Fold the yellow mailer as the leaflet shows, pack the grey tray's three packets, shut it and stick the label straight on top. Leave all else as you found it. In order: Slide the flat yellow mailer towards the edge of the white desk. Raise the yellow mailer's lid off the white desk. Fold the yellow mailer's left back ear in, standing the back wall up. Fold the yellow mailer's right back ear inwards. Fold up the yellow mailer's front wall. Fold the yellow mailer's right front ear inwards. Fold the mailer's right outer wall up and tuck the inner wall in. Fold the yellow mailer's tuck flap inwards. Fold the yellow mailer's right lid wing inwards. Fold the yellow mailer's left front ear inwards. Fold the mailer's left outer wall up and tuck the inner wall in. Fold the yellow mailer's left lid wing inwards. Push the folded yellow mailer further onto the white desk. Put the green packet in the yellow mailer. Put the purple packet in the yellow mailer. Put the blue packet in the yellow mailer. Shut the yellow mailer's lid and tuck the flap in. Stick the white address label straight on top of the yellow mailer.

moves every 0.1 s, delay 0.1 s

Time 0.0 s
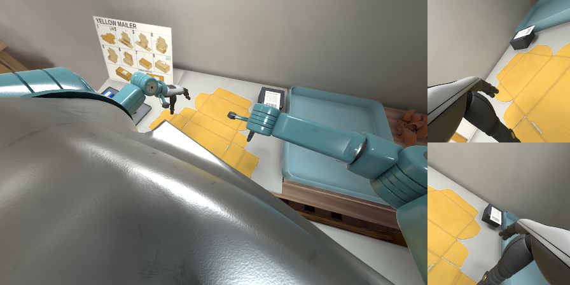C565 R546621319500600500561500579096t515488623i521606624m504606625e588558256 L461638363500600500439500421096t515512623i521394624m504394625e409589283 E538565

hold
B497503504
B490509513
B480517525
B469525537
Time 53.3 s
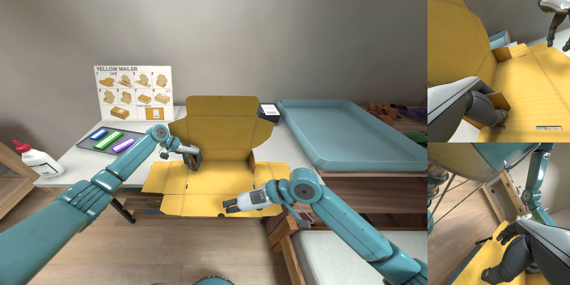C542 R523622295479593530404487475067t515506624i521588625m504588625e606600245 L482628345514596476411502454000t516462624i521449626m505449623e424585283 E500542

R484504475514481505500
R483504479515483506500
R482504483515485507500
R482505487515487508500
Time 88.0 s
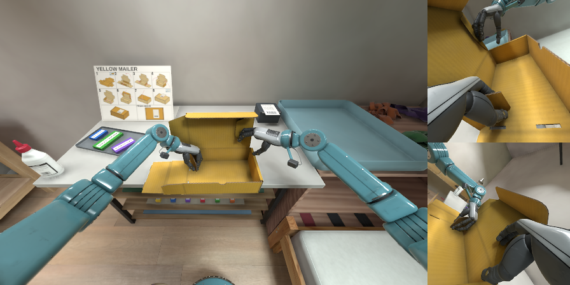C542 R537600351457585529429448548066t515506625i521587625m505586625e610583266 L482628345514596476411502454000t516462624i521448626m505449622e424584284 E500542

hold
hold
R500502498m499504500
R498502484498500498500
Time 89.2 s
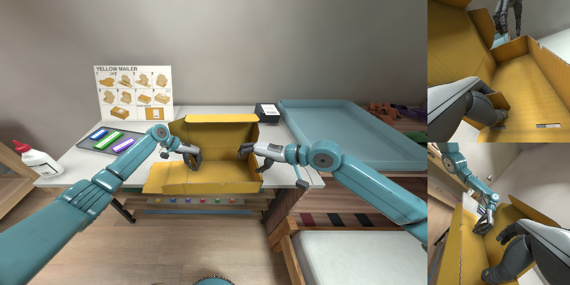C542 R535600329465591523424458550066t515506625i521587625m504588625e619580256 L482628345515596476411502454000t516461624i521448626m505449622e424585283 E500542

hold
hold
hold
L500501502500500500500
hold
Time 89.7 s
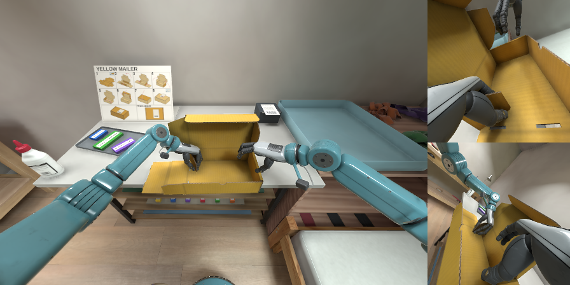C542 R535601329465591523424458550066t515506625i521587625m504588625e619580256 L482628345514596476411501454000t516462624i521448626m505448623e424584283 E500542

hold
L500502499
hold
R500501500
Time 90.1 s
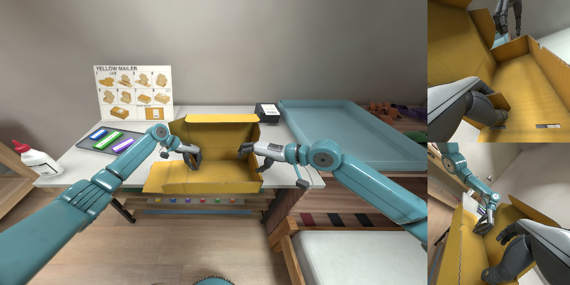C542 R535600329465591523424458550066t515506625i521587625m504588625e619580256 L482627345514596476411502454000t515462624i521448626m505448623e424584283 E500542

L500500500500500500500
hold
Lt501487495m500502499
hold
Lt501488496i499508496
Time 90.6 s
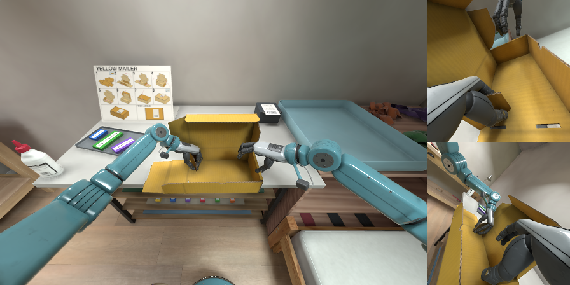C542 R535600329465591523424458550066t515506625i521587625m504588625e619580256 L482627345514596477411502454000t515462624i521448626m505448624e424585283 E500542

R499500501497500496500 Lt501495499i499504499m500501500
R498499502493499490500 Lt500501500i500499500m500500501
R495501503490499486500 Lt500501500m500499500
R493504504490499485500 Lt500501500i500497501m500498500
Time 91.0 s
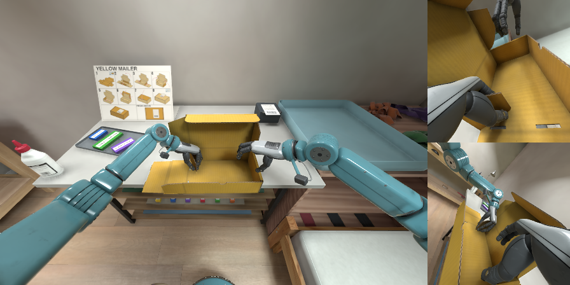C542 R535600329473595517420468552066t515506625i521587625m504588625e618579259 L482627345514596477411502454001t515464625i521448626m505448624e424584283 E500542

R492507504492499486500 Lt500501500i500496501m500497500
R491511504493499488500 Lt500503499i500491501m500495500
R486519506494500491500 Lt500509500i500488500m500488501
R480527508495501492500 Lt500513500i500484500m500484501
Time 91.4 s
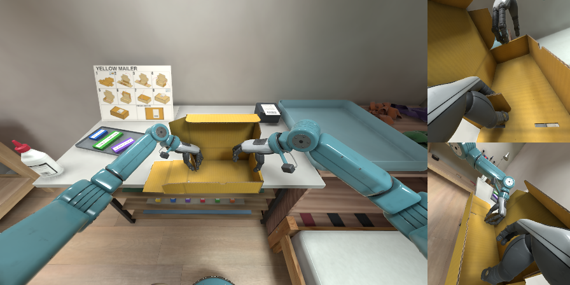C542 R531606331493600504416492553066t515506625i521587625m504588625e608578272 L482627345514596477411502454011t515468624i521443627m505442624e424584283 E500542

R475535509496501494500 Lt500515500i500483498m500484501
R473539510497501495500 Lt500510500m499485501
R479538507498501496500 Lm499488501
R488533504 Lm499491501
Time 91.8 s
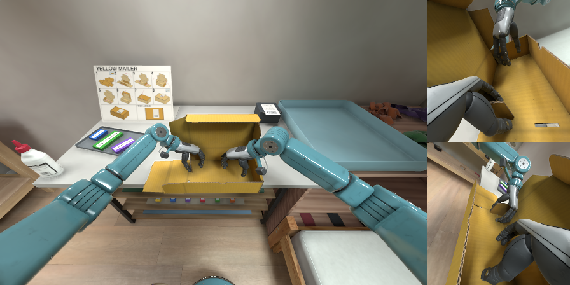C542 R522619334501600499416501555066t515506625i521587625m504588625e598582277 L482627345514596477411502454040t515481624i521427626m504426624e424584283 E500542

R496526502
R500521501
R500513500
Lt500498500m500501501
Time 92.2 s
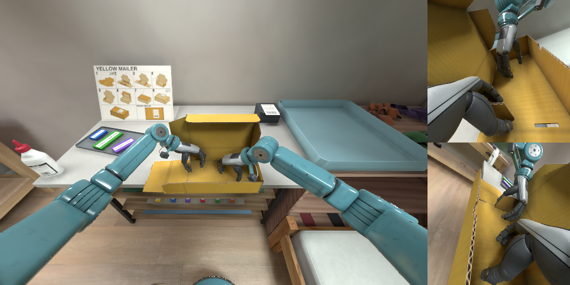C542 R519628335500600500416500555065t515506625i521586625m504586625e594586277 L482627345514596477411502454045t515483625i521426625m504420625e424585283 E500542

Lm500504500
Ri500502500m500503501 Lm500505500
Lt500498500i500501500m500501500
Lt501494499i500504499m500501500
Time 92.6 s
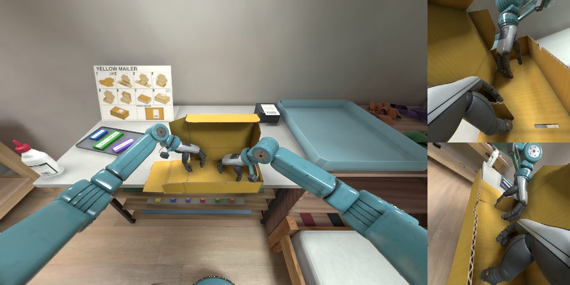C542 R519628335500600500416500555065t515506625i521586625m504586625e594586277 L482627345515596477411502454042t515481625i521426625m504423625e424585283 E500542

Ri500503500m500504501 L499505500499500501500t501496500i500502500m500499500
L498510497497500501500t500504500i500495500m500496500
Rm499505501 L496511491499501502500t500513500i500487500m500492500
L494508484504504505500t500516500i500486500m500491501
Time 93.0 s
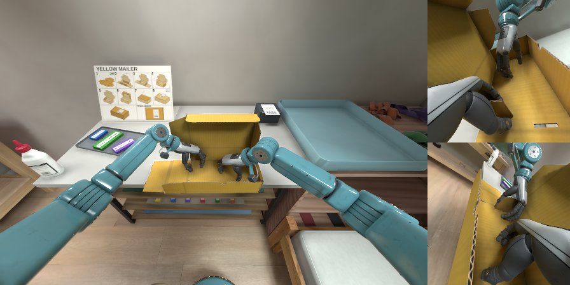C542 R519628335500600500416500555065t515506625i521586625m504586625e594586277 L481628345514596477411502454046t515481624i521422625m503419624e423585283 E500542

Ri500503500 L491506475508507507500t500515500m501492502
Rt500500499i500504500m499505501 L488504470511509508500t500511500m501495502
Rm499506501 L485503468511509508500t500504500m501498502
L481502469509508507500t500499500
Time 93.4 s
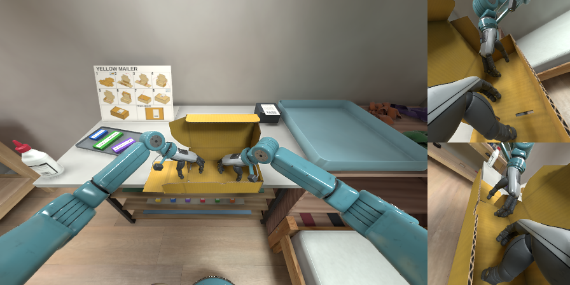C542 R519628335500600500416500555065t515506624i521586625m504586625e594586277 L477628334503600492407500464070t515496624i521413625m504409625e412589274 E500542

L472501474505508504500m501502501
Rt500500501i501504501m500506502 L460501482501509502500m501504501
L450501489499510501500m501504500
L444501493499512500500m500504500
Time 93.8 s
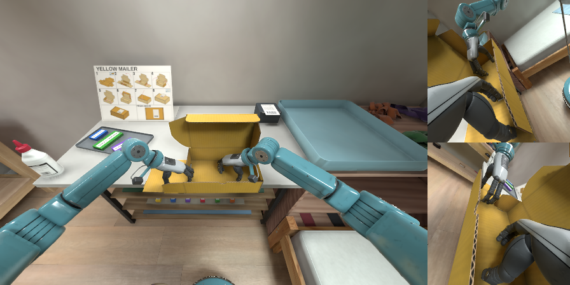C542 R519628335499600501416499555065t515507624i521587626m504587625e594586276 L461627325499600498403499476067t515494624i521413625m505410626e399588265 E500542

Rt500499500m499507501 L444501493499512500500
Ri501504499 L449500492499511500500m499503499
L459501488502508500500
L471503482507504500500m500500499
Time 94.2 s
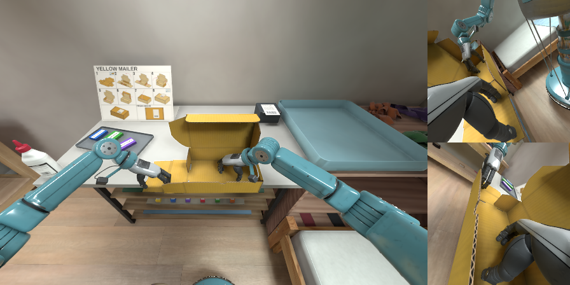C542 R519628335500600501416499555067t515506624i522589625m504587625e594586276 L440627321500600499400500491065t515494624i521413625m504414625e389583258 E500542

Ri499500500 L482506475511501501500m500498500
Ri499498500 L489506472514500501500
Ri499497500 L497506471511500501500
Ri500497500 L505505472505500501500
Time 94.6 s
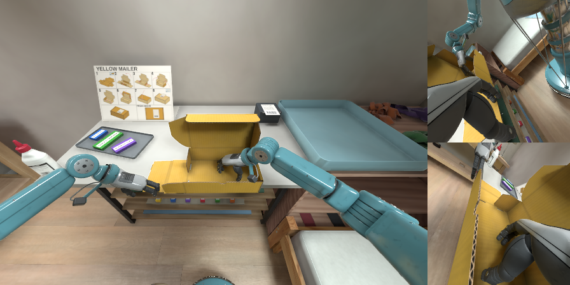C542 R519628335500600501416500555068t515506624i521589625m504587625e594586277 L435629310499599516400500492066t515494624i521413625m504412625e379578242 E500542

Ri500497500m500507502 L517502482
L531501494
Ri500497500 L531500502
L517500503
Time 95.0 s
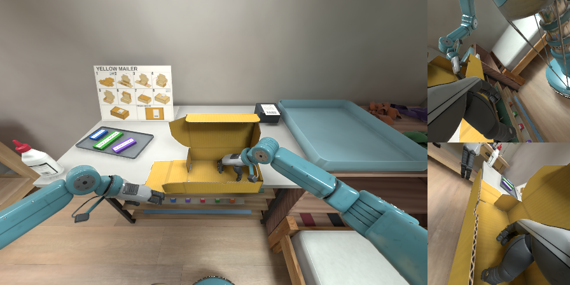C542 R519628335500600501416500555067t515506624i521587625m504587625e594586277 L445630306499598517400500492066t515494624i521413625m504412625e380580241 E500542

hold
hold
hold
L502494503502501499500
Ri500499501 L504489505504501499500
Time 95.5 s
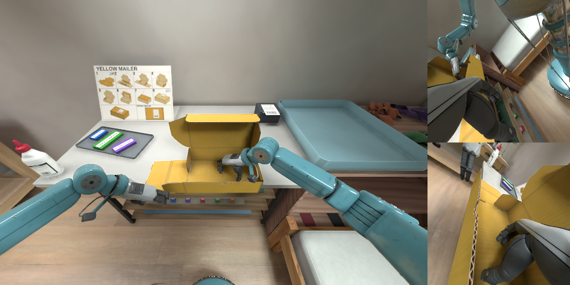C542 R519628335500600501417500555066t515506624i521587625m504587625e594586277 L446629306499598518400500492066t515494624i521413625m504412625e380581242 E500542

L503491505503500499500
Rt499501500m500508502
Ri500499500
Ri500500499
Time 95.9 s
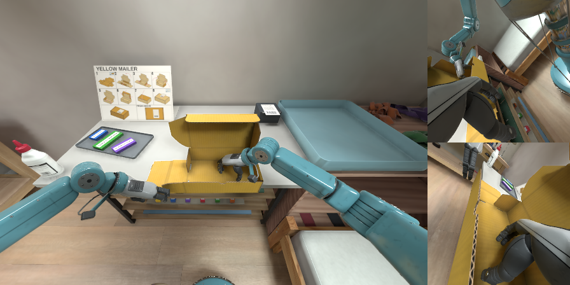C542 R519628335500600501417499555066t515506624i521587626m504587625e594586276 L447626307500598521400502492066t515494624i521413625m504412625e380580242 E500542

Ri500500499
Rm499508502 L502501506
Rt499501501 L505500515
Ri500501501 L507500524
L505499530
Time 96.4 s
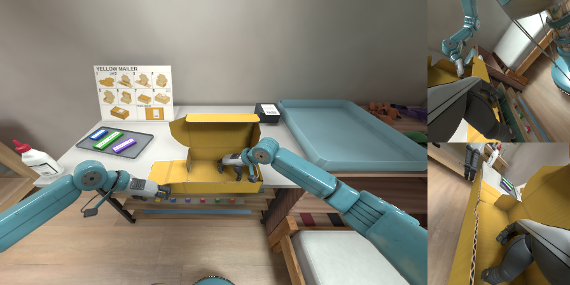C542 R519628335500600501417499555066t515506624i521586625m504587625e594586277 L448626310500598521400502492066t515494624i521413625m504412625e382582244 E500542

L507499534498500500500
Ri500498500m500501501 L513498537495500500500
Rt500506500i500494500m500497500 L523498533492500500500
Rt501514499i500489499m500495499 L531499524491500500500
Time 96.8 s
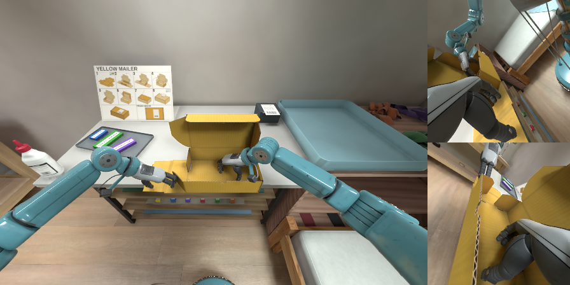C542 R519628335500600501417500555066t515507625i521587626m504587626e594586277 L452626323500598518400502493066t515494624i521413625m505413625e391586257 E500542

Rt501518498i500488499m500494499 L536500514490500500500
Rt501516499i500490500 L539500506490499500500
Rt501509499i500495500m500499500 L538500497490499500500
Rt501500500i500498500m500503500 L533501488491500500500m499499500
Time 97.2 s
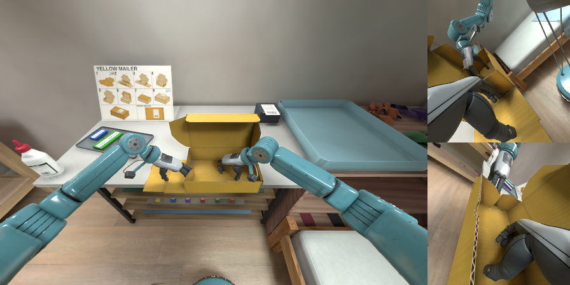C542 R519628335500600500417500555051t515516624i521583625m504582624e594586277 L466625329501600503400501492066t515494624i521413625m504413625e404587270 E500542

Rt500496500i499500500m500504501 L526502483494500500500
Rt500494500i500501500 L519502482497500500500i500499500m500500501
Rt500493500i500502500 L512502485m501500500
R503510498t500492500m500503500 L506501490
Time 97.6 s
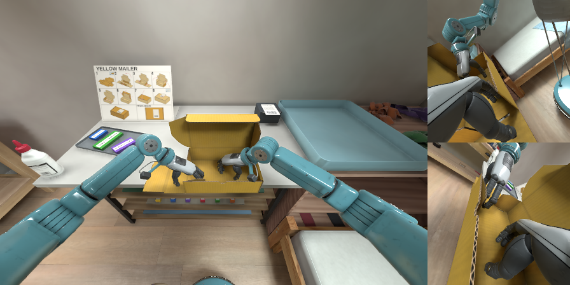C542 R519628335500600500416500555051t515517624i521583625m504584625e594586277 L478625322500600494400500492066t515494624i521413625m503412625e410589272 E500542

Rt500493501i500503501 L503501495i501499500
Rt500494501
Rm500502501 L501501499
Rt500495500i500505500 Li502498500
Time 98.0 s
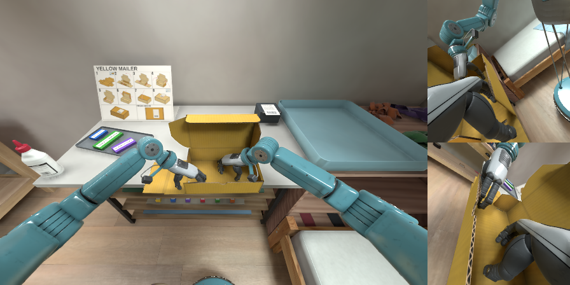C542 R519628335500600500416500555057t515512624i521582625m504586625e594586277 L479626320501600494400500491066t515494624i520414625m504412625e410590271 E500542

L500501499
L498501500
L488499501501499499500i502497500
L471497504502497497500i502498500
L455494506504495496500
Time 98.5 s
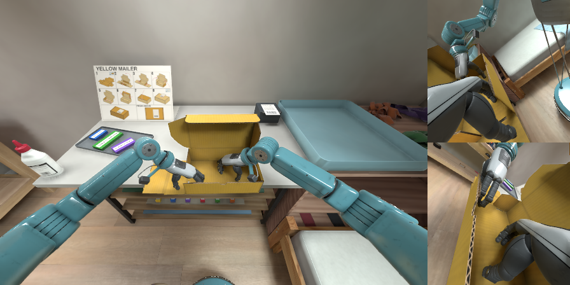C542 R519628335500600500416500555059t516511624i522583625m504587625e593586277 L474625320503600495401502489067t515494624i522411625m504412625e405590268 E500542

L447493508506493495500
L456494507505494496500i500501500
L478497504i499502500
Rt500497500 L495500503
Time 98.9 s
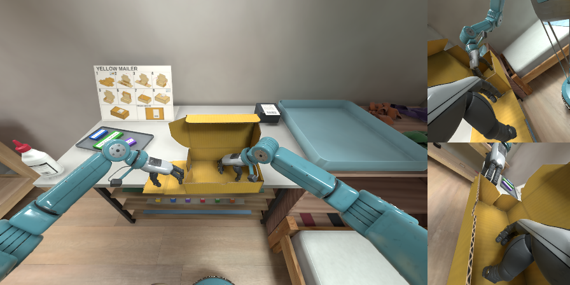C542 R519628335500600500416500555060t515510624i521582625m504587625e594586277 L458622323509600502402509482067t515494624i522412625m504412625e395587260 E500542

L500501502500500500500i499501500
hold
hold
hold
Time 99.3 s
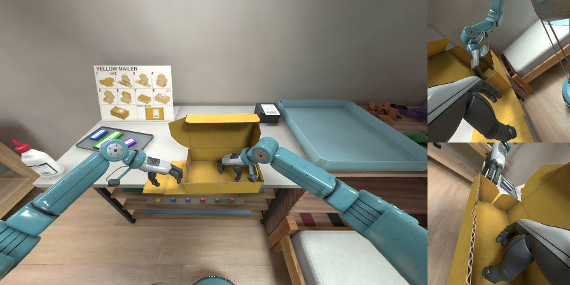C542 R519628335500600500416500555060t515510624i521583625m504587625e594586277 L457622323509600502402509482067t515494624i521412625m504412625e394587260 E500542

hold
hold
Le504505499
Le509511498
Le510512497
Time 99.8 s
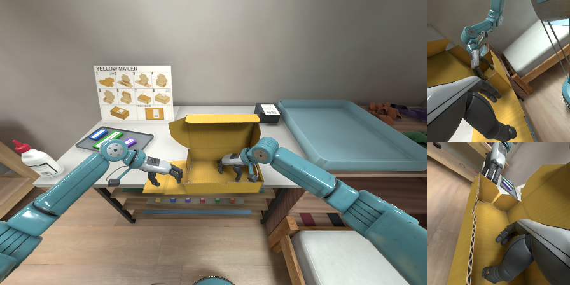C542 R519628335500600500416500555060t515510624i521582625m504587625e594586277 L457622323509600502402509482067t515494624i521412625m504412625e395588260 E500542

hold
hold
L498501495495492496500t500498500i500502500m500502500
L497502489491483493500t500495500i500505500m500505500
